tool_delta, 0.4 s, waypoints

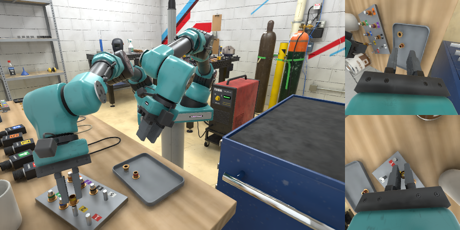R -205 297 315, 27 85 -45, -86 0 -52, 13. L -73 260 500, -46 87 -18, 71 49 50, 25. Camera 1250, 0 37 93, 100 0 0

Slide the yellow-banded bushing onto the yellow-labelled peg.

R502500504500500500487 L500500500500500500500
